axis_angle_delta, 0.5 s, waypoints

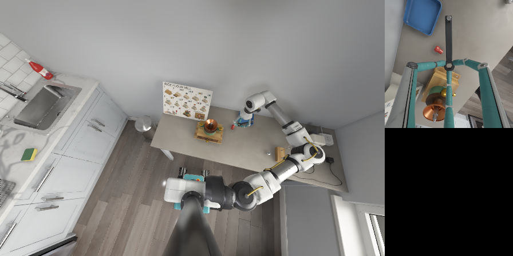R 509 -310 183, 0 -3 -100, -98 17 -1, 20, tips 0 -16 198, 15 9 199, -14 9 198. Base. Camera 42 -5 1076, 40 5 -91, 11 -99 -1

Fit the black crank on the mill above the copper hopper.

position: -1.4 15.2 5.4; rotation: -0.09 -0.01 -1.00 14.4; gripper: 0.6; thumb: 0.0 1.9 -0.7; index: -2.8 -1.5 -1.3; middle: 2.5 -1.5 -1.1
